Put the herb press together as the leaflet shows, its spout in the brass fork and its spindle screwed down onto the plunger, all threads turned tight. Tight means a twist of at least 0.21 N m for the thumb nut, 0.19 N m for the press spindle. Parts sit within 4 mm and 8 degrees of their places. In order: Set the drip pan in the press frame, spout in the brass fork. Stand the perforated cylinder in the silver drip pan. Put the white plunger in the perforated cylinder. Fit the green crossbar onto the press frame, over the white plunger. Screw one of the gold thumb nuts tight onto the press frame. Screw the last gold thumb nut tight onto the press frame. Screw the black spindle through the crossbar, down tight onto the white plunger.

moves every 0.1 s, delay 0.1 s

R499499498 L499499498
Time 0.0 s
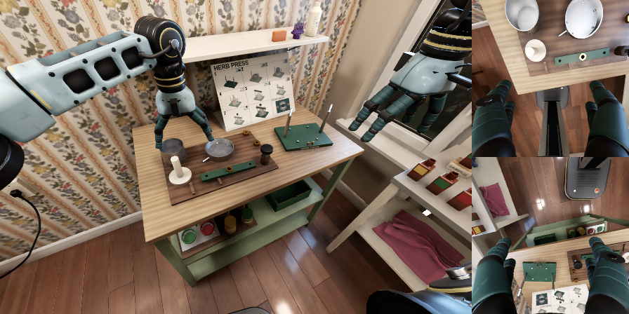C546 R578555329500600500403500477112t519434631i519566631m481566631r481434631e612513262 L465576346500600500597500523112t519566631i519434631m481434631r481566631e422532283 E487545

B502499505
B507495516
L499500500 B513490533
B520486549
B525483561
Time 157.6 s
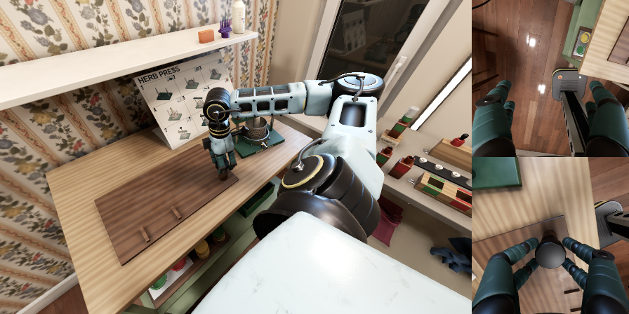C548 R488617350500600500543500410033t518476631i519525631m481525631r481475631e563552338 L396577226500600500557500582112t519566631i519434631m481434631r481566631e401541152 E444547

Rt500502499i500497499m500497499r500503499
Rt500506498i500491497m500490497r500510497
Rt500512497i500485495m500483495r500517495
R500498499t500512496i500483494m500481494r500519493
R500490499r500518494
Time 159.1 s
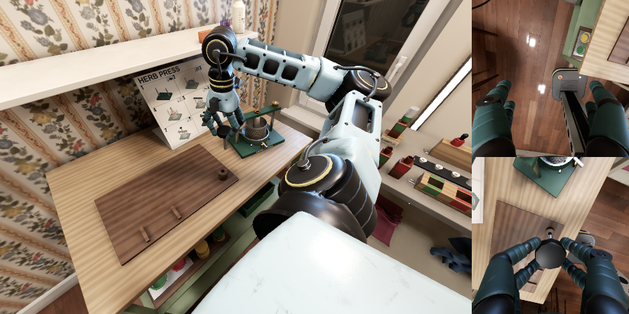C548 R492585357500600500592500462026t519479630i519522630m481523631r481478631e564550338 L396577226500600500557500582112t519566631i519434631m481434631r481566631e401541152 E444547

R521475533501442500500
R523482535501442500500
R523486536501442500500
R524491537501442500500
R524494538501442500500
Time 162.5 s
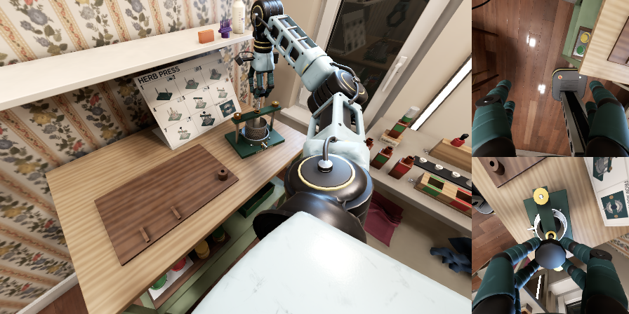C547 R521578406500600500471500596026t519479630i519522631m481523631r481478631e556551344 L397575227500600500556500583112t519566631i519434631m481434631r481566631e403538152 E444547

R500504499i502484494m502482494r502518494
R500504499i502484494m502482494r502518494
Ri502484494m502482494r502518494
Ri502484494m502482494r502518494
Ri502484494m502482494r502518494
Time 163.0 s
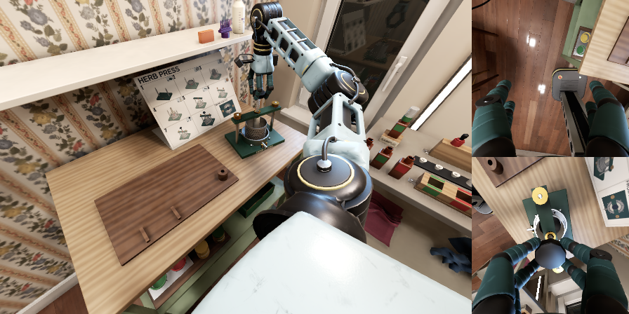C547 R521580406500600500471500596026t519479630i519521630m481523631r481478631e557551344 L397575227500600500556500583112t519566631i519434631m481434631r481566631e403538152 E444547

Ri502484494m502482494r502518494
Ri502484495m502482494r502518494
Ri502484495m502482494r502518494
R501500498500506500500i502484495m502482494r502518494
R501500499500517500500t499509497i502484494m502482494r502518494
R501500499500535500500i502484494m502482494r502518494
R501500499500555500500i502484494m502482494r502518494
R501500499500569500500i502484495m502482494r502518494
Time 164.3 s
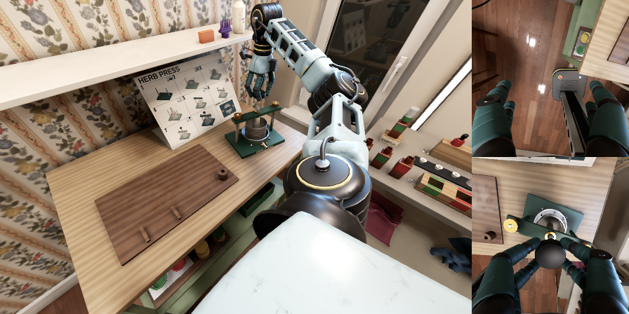C547 R521580406500600500574500568027t519479630i519522631m481523631r481478631e557551344 L397575227500600500556500583112t519566631i519434631m481434631r481566631e403538152 E444547

R501500498500584500500i502484495m502482494r502518494
R501500498500584500500i502484495m502482494r502518494
R501500498500584500500i502484495m502482494r502518494
R501500498500583500500i502484495m502482494r502518494
R500500498500583500500i502484495m502482494r502518494
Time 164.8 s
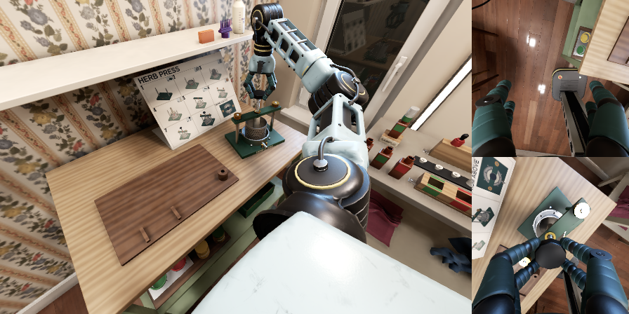C547 R521580406500600500594500465027t519479630i519521631m481523631r481478631e557551343 L397575227500600500556500583112t519566631i519434631m481434631r481566631e403538152 E444547

R500500498500583500500i502484495m502482494r502518494
R500500498500584500500i502484495m502482494r502518494
R500500498500584500500i502484495m502482494r502518494
R500500498500584500500i502484495m502482494r502518494
R500500499500583500500i502484495m502482494r502518494
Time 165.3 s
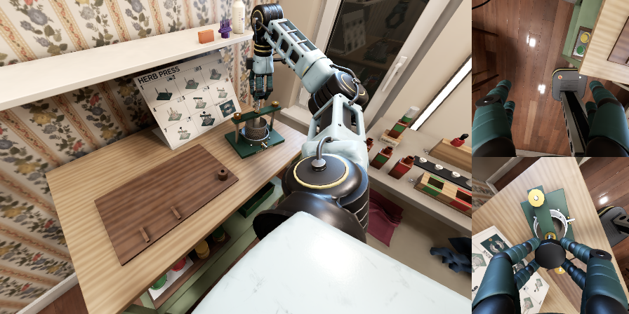C547 R521581406500600500511500401027t519479630i519521631m481523631r481478631e557552344 L397575227500600500556500583112t519566631i519434631m481434631r481566631e403538152 E444547

R500500499500583500500i502484495m502482494r502518494
R500500499500583500500i503484495m502482494r502518494
R500499499500584500500i503484494m503482494r503518494
R500499499500584500500i503484494m503482494r503518494
R501499499500584500500i503484494m503482494r503518494
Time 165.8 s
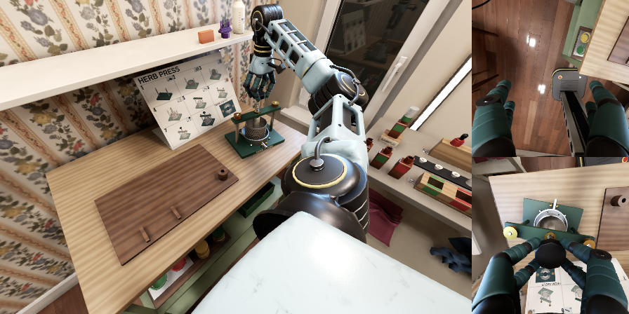C548 R521583405500600500411500455027t519479630i519522631m481523631r481478631e556554342 L396578226500600500557500582112t519566631i519434631m481434631r481566631e401540152 E444547

R501499499500584500500i503484494m503482494r503518494
R501499499500577500500t499505499i501492498m501491498r501509498
R501499499500566500500t501500500i500501500m500499500r500501500
R501499499500548500500t500498500i500502500m500502500r500498500
R501499499500529500500t500496500i500504500m500504500r500496500
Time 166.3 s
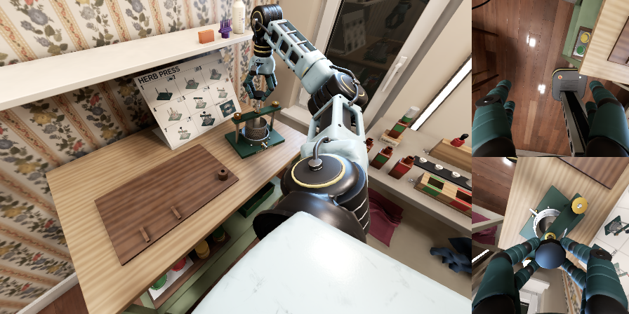C547 R521581406500600500411500545028t519478631i519522631m481523631r481477631e557552344 L397575227500600500556500583112t519566631i519434631m481434631r481566631e403538152 E444547

Rt499493500i500507500m500506500r500494500
Rt499493500i500507500m500506500r500493500
Rm500504500r500496500
Rt500498500i500502500
hold
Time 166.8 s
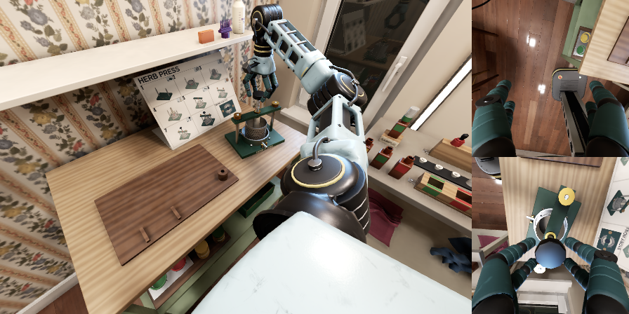C547 R521581406500600500425500566045t518470631i519530631m481530631r481470631e557552344 L397575227500600500556500583112t519566631i519434631m481434631r481566631e403538152 E444547

R500499498500487500500
R500499498500464500500
R500499498500442500500
R500499499500428500500
R501499499500422500500
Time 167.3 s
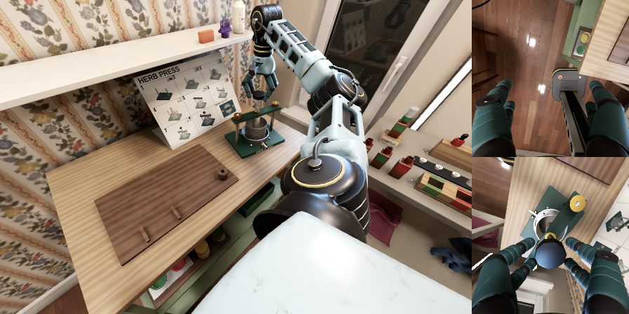C547 R521581406500600500406500535044t519470631i519530631m481530631r481470631e557552344 L397575227500600500556500583112t519566631i519434631m481434631r481566631e403538152 E444547

R501500499500420500500
R501500498500419500500
R500499498500418500500
R500499498500418500500
R500499498500418500500
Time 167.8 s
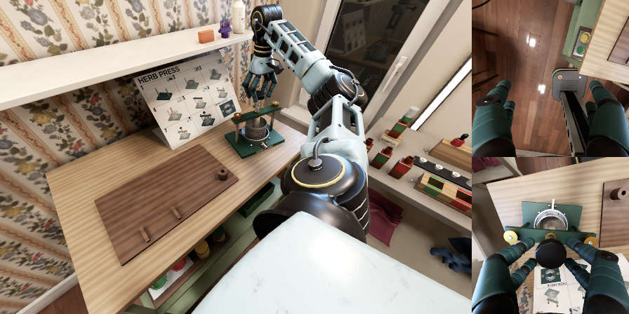C547 R521581406500600500424500435044t519470631i519530631m481530631r481470631e557552344 L397575227500600500556500583112t519566631i519434631m481434631r481566631e403538152 E444547

R500499499500419501500
R500499499500419501500
R500499499501419501500
R500499498501419500500
R501499498501418500500
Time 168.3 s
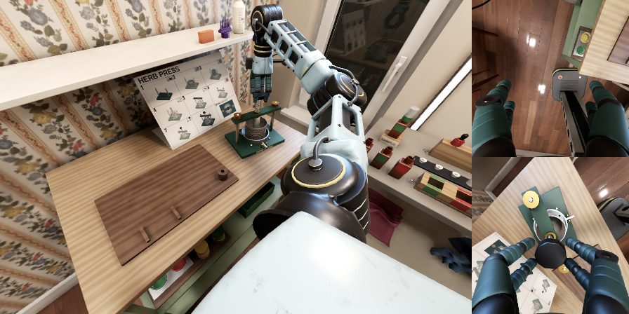C547 R521581406500600500521500402044t519470631i519530631m481530631r481470631e557552344 L397575227500600500556500583112t519566631i519434631m481434631r481566631e403538152 E444547

R501499498500418500500
R501499498500418500500
R500499499500419500500
R500499499501419500500
R500499499501419500500
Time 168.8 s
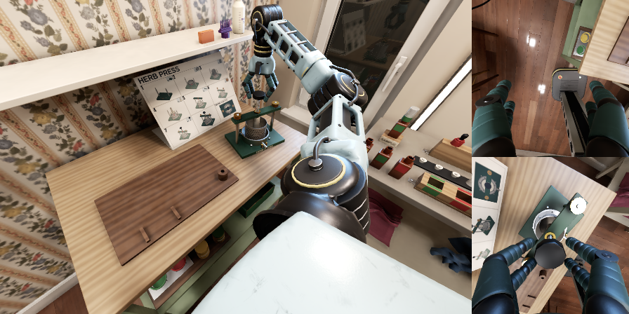C547 R521581406500600500596500472044t519470631i519530631m481530631r481470631e557552344 L397575227500600500556500583112t519566631i519434631m481434631r481566631e403538152 E444547

R500499498500419500500
R501499498500418500500
R501499498500418500500
R501499499500418500500
R500499499500419500500t500504500i500495500m500495500r500505500
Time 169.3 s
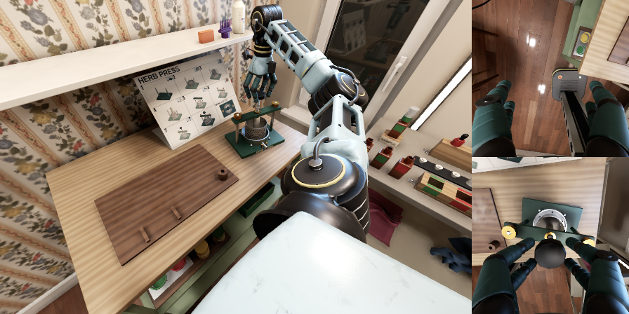C547 R521581406500600500570500571044t519470631i519530631m481530631r481470631e557552344 L397575227500600500556500583112t519566631i519434631m481434631r481566631e403538152 E444547

R500499499500419500500
R500499498500425500500t500504500r500505500
R500499498500435500500t500504500i500495500m500495500r500505500
R501499498500453500500t500504500i500495500m500495500r500505500
R501499498500472500500t500504500i500495500m500495500r500505500
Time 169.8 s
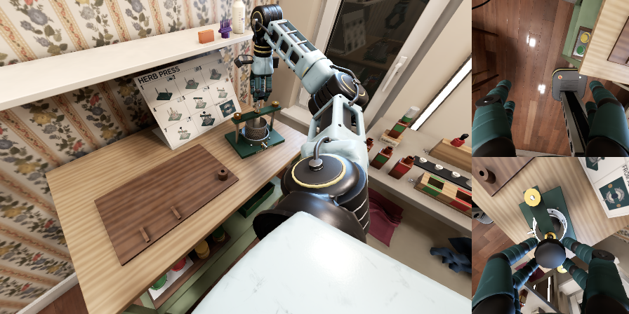C547 R521581406500600500473500596033t519475631i519525631m481524631r481476631e557552343 L397575227500600500556500583112t519566631i519434631m481434631r481566631e403538152 E444547

Rt500500501i500498500m500499500r500502499
Rt500504499i500491498m500493498r500508498
R500499499500498500500t500509497i500484495m500486495r500515495
Rt500512496i500480493m500482494r500518494
hold
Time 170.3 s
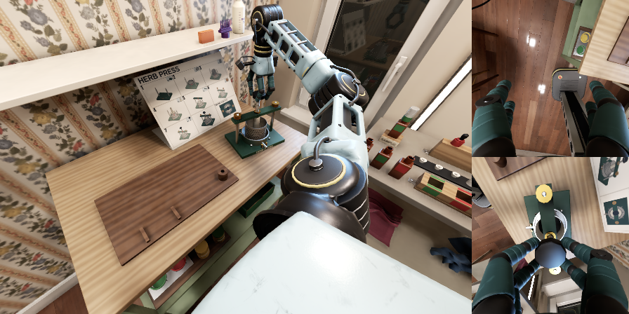C547 R521581406500600500462500593030t519477631i519523631m481522630r481478631e557552343 L397575227500600500556500583112t519566631i519434631m481434631r481566631e403538152 E444547

Ri500482494m500484495
R500499498500513500500m500485495
R500499498500536500500
R500499498500558500500
R500499498500572500500
R500499498500578500500
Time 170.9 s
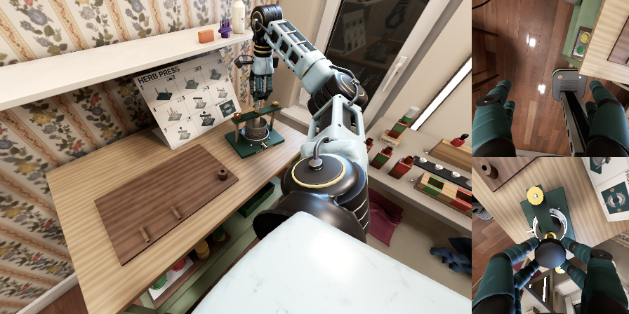C547 R521581406500600500498500600029t519477630i519523631m481521630r481479631e557552344 L397575227500600500556500583112t519566631i519434631m481434631r481566631e403538152 E444547

R500499498501580500500
R500499499501581500500
R500499499501582500500
R500499499500582500500
R500499499500582500500
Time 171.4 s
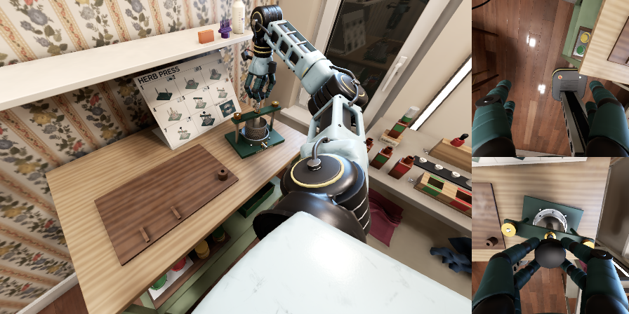C548 R521584405500600500580500559029t519477630i519523631m481521630r481478631e556555342 L396578226500600500557500582112t519566631i519434631m481434631r481566631e401540152 E444547

R500499499500582500500
R500499499500582500500
R501499499501582500500
R501499499501581500500
R501499499500581500500
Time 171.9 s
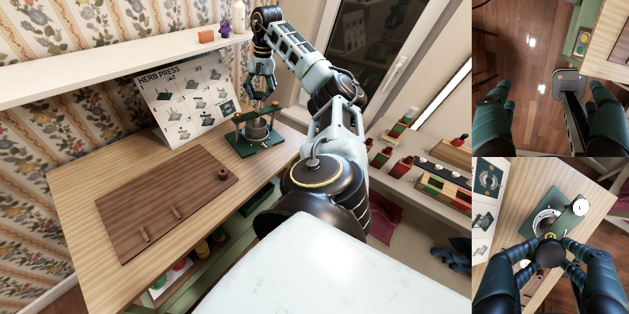C548 R521584405500600500590500457029t519477630i519523631m481521630r481479631e556555342 L396578226500600500557500582112t519566631i519434631m481434631r481566631e401540152 E444547

R501499499500581500500
R501499499500582500500e499499501
R501499499500582500500
R501499499500582500500
R501499499500582500500
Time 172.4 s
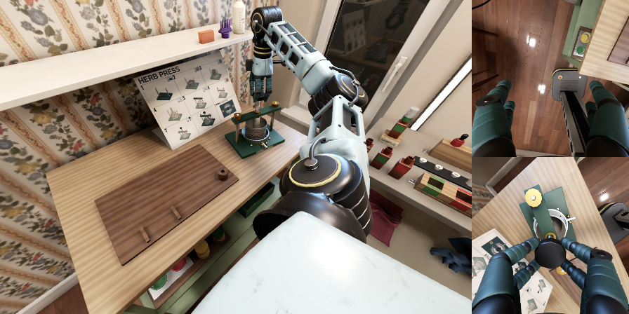C547 R521582406500600500506500400029t519477630i519523631m481521630r481479631e557552343 L397575227500600500556500583112t519566631i519434631m481434631r481566631e403538152 E444547

R501499499500582500500
R501499498500582500500
R501499498500582500500
R501499498500581500500
R501499498500581500500
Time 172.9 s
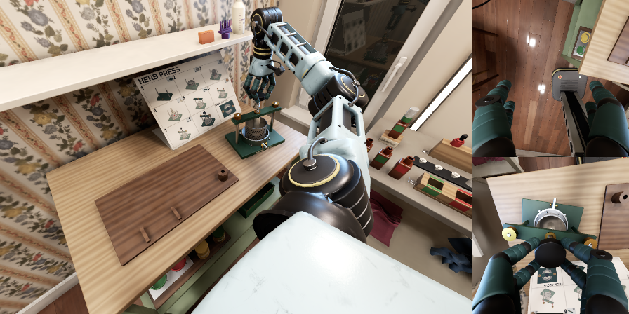C547 R521582406500600500409500457029t519477630i519523631m481521630r481479631e557553343 L397576227500600500556500583112t519566631i519434631m481434631r481566631e403538152 E444547

R501499498500581500500
R501499498500576500500t500505499i500491498m500492498r500508498
R501498498500565500500t500501500i500501500m500501500r500501500
R501498498500548500500t500498500i500502500m500502500r500498500
Rt500496500i500504500m500504500r500496500
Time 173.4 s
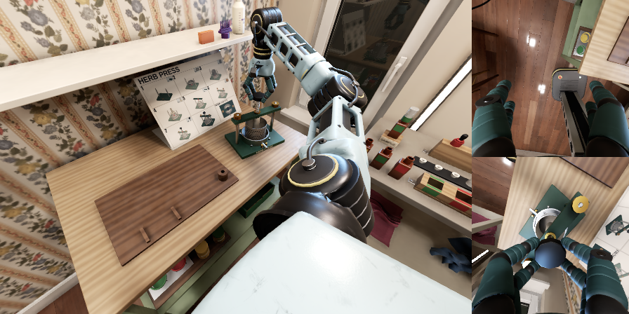C547 R521583406500600500411500546030t519477631i519523631m481522631r481478631e557553343 L397576227500600500556500583112t519566631i519434631m481434631r481566631e403538152 E444547

R500499498500514500500t500494500i500505500m500506500r500492500
Rt499494500i500506500m500507500r500492500
Rt499497500i500504500m500504500r500494500
Ri500502500r500498500
hold
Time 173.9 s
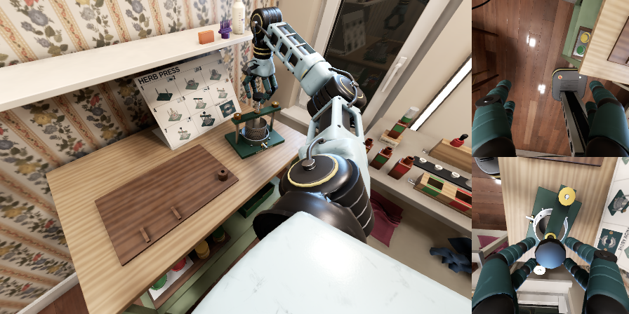C547 R521582406500600500425500567044t519470631i519530631m481529631r481470631e557553344 L397576227500600500556500583112t519566631i519434631m481434631r481566631e403538152 E444547

R501499498500487500500
R501499498500464500500
R501499498500442501500
R500499499500428501500
R500499499500422500500
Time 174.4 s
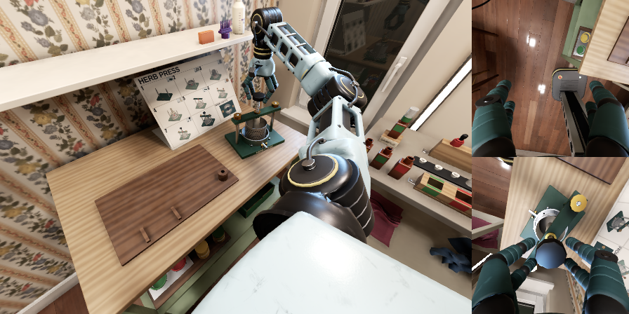C547 R521582406500600500406500535044t518470631i519530631m481530631r481470631e557553344 L397576227500600500556500583112t519566631i519434631m481434631r481566631e403538152 E444547

R500499499501419500500
R500499498501419500500
R501499498501418500500
R501499498500418500500
R500499498500418500500
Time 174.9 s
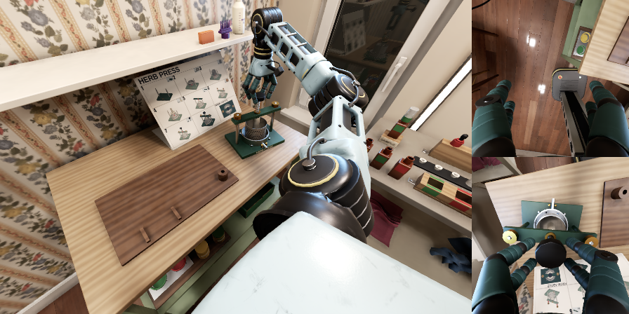C547 R521582406500600500424500435044t518470631i519530631m481530631r481470631e557553343 L397576227500600500556500583112t519566631i519434631m481434631r481566631e403538152 E444547

R500499498500419500500
R500499499500419500500
R500499499501419500500
R500499498501418500500
R500499498501418500500
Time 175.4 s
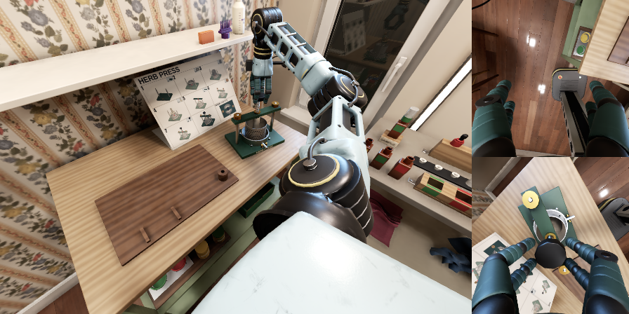C547 R521582406500600500521500402044t518470631i519530631m481530631r481470631e557553343 L397576227500600500556500583112t519566631i519434631m481434631r481566631e403538152 E444547

R501499498500418500500
R500499499500419500500
R500499499500419500500
R500499499500419500500
R501499498500418500500
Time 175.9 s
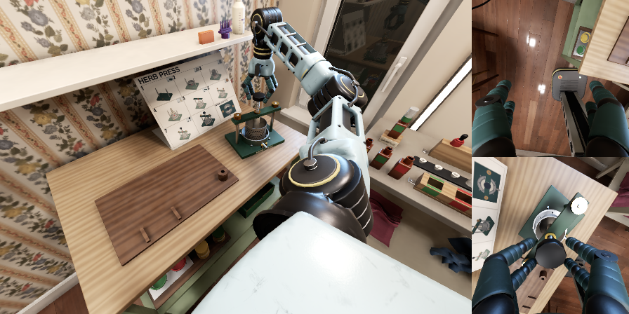C547 R521583406500600500596500472044t518470631i519530631m481530631r481470631e557553344 L397576227500600500556500583112t519566631i519434631m481434631r481566631e403538152 E444547

R501499498500418500500
R501499498501418500500
R500499498501419500500
R500499499500419500500
R500499499500419500500t500504500i500495500m500495500r500505500
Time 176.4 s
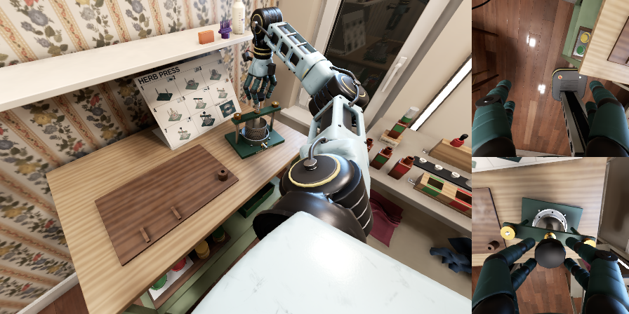C547 R521582406500600500562500578044t518470631i519530631m481530631r481470631e558553343 L397576227500600500556500583112t519566631i519434631m481434631r481566631e403538152 E444547

R500499499500418500500
R501499498500424500500t500504500i500495500r500505500
R501499498500435500500t500504500i500495500m500496500r500505500
R501499498500453500500t500504500i500495500m500496500r500505500
R500499499500472500500t500504500i500495500m500496500r500505500
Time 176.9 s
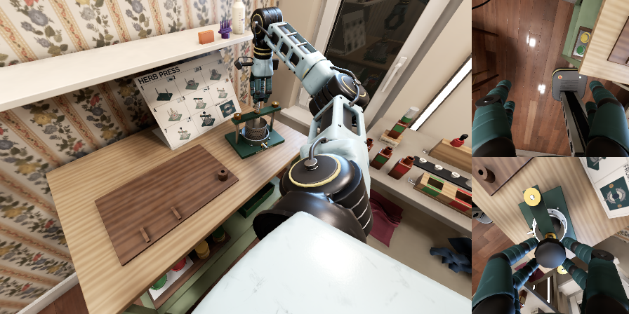C547 R521582406500600500473500596033t518476631i519525631m481524631r481476631e558552343 L397576227500600500556500583112t519566631i519434631m481434631r481566631e403538152 E444547

Rt500501500i500496499m500498500r500503499
Rt500505499i500489497m500491498r500510497
Rt500510497i500483494m500485495r500516494
Rr500516495
Rt500508498i500487496m500489497r500513496
R501499498500513500500t500507498i500488496m500490497
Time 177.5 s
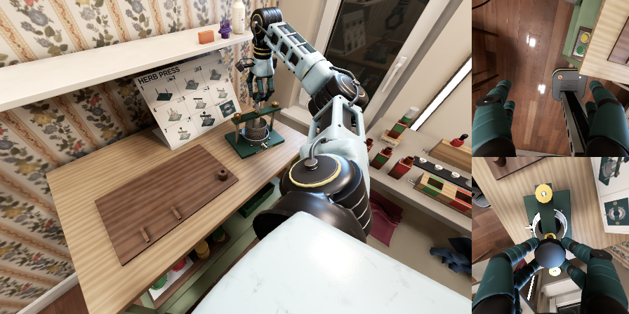C547 R521583406500600500462500593029t519477631i519522631m481521631r481478631e557553343 L397576227500600500556500583112t519566631i519434631m481434631r481566631e403538152 E444547

R500499498500535500500
R501499498500558500500r500512497
R500499498500572500500
R500499498500578500500t499508498i500486496m500488496r500514496
R500499498500580500500t499509497i500485495m500486495r500516495
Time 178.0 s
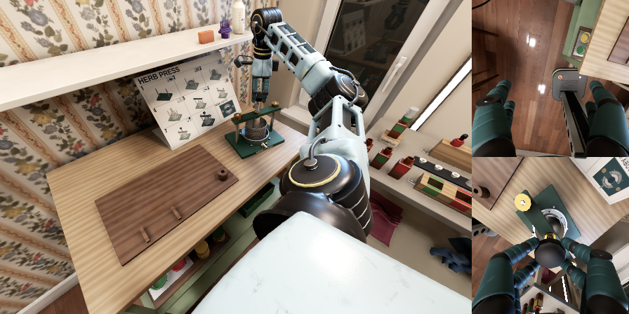C547 R521583406500600500528500596029t519477630i519523631m481522631r481478631e557553343 L397576227500600500556500583112t519566631i519434631m481434631r481566631e403538152 E444547

R500499498500581500500t499510497i500483494m500484495r500518494
R500499498501582500500
R500499499501582500500
R500499499501582500500
R500499499500582500500
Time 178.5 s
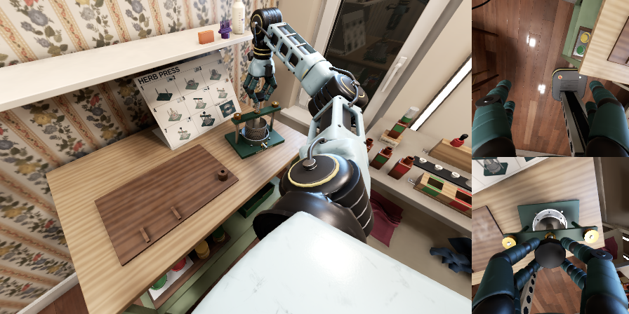C548 R521585405500600500598500520029t519477630i519522631m481522631r481478631e557555342 L396578226500600500557500582112t519566631i519434631m481434631r481566631e401540151 E444547

R501499499500582500500
R501499499500581500500
R501499499500581500500
R501499499501581500500
R501499499500582500500
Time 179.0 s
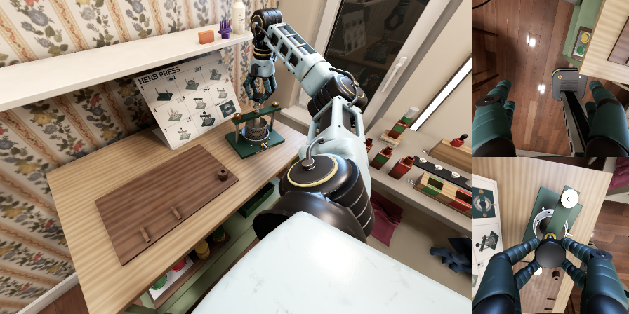C548 R521585405500600500565500424029t519478630i519522631m481522631r481478631e557555342 L396578226500600500557500582112t519566631i519434631m481434631r481566631e402540152 E444547

R501499499500582500500
R501499499500582500500
R501499499500582500500
R501499499500582500500
R501499498500582500500
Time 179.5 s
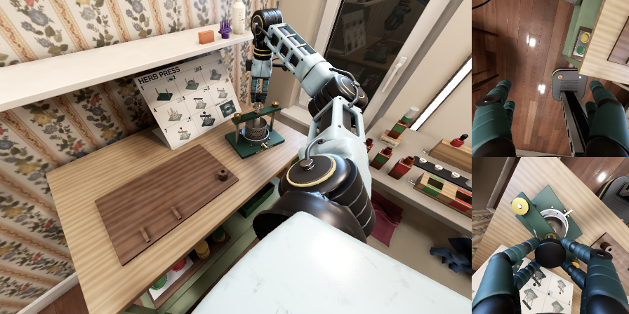C547 R521583406500600500464500407029t519478630i519522631m481522631r481478631e558553343 L397576227500600500556500583112t519566631i519434631m481434631r481566631e403538152 E444547

R501499498500581500500
R501499498500581500500
R501499498500581500500
R501499498500582500500
R501499498500582500500
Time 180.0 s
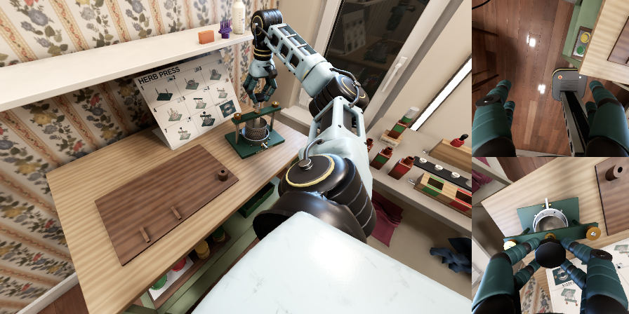C547 R521583406500600500403500477029t519478630i519522631m481522631r481478631e558553343 L397576227500600500556500583112t519566631i519434631m481434631r481566631e403538152 E444547

R501499498500576500500t500505499i500491498m500492498r500509498
R501499498500565500500t500501500i500499500m500501500r500499500
R501499498500547500500t500498500i500502500m500502500r500498500
R500499498500528500500t500496500i500504500m500504500r500496500
Rt500493500i500506500m500506500r500493500
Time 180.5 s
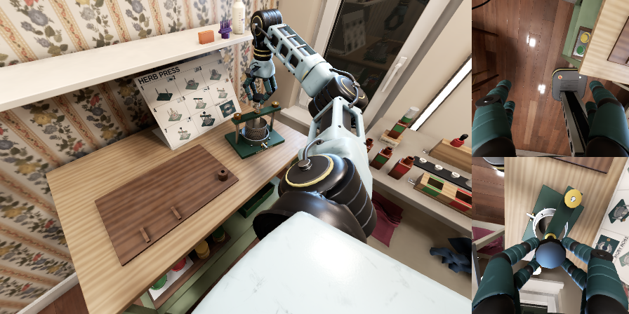C547 R521583406500600500422500563034t519475631i519525631m481525631r481476631e558554343 L397576227500600500556500583112t519566631i519434631m481434631r481566631e403538152 E444547

R500499499i500506500m500507500r500493500
Ri500504500m500504500r500495500
Rr500498500
hold
R501499498500487500500
R501499498500465500500
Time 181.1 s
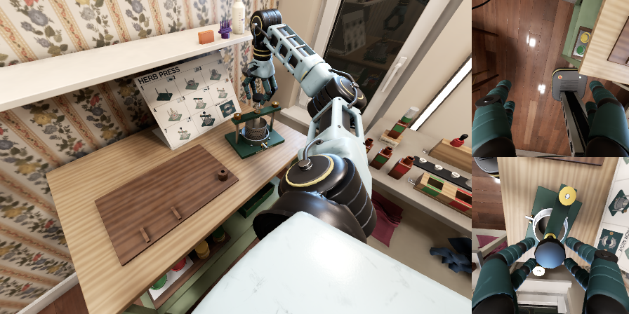C547 R521583406500600500425500566044t519470631i519530631m481530631r481470631e557554343 L397576227500600500556500583112t519566631i519434631m481434631r481566631e403538152 E444547

R501499498500442500500
R500499498500428500500
R500499498500422500500
R500499498500420500500
R500499499500419500500
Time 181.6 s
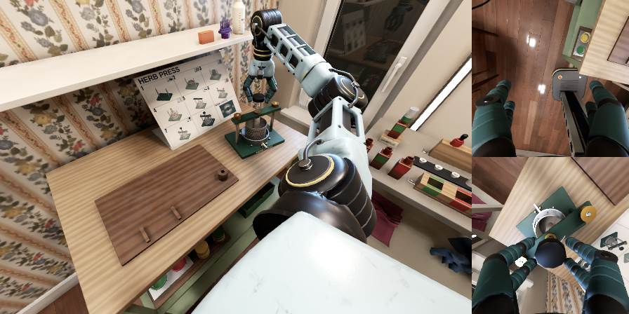C547 R521583406500600500400500504044t519470631i519530631m481530631r481470631e557554343 L397576227500600500556500583112t519566631i519434631m481434631r481566631e403538152 E444547

R501499499500419500500
R500499499500418500500
R501499498500418500500
R500499498500418500500
R501499498501419500500
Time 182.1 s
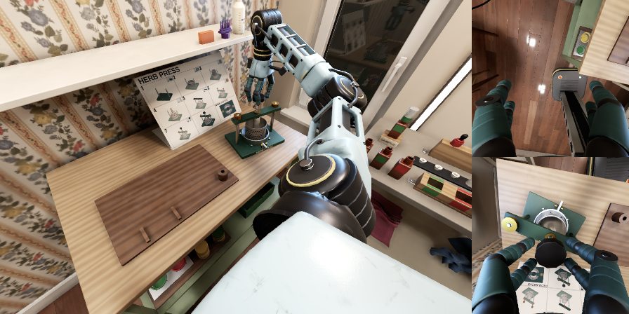C547 R521583406500600500449500414044t519470631i519530631m481530631r481470631e557554343 L397576227500600500556500583112t519566631i519434631m481434631r481566631e403538152 E444547

R500499498501419500500
R501499498501419500500
R500499498500419500500
R500499499500418500500
R500499499500418500500
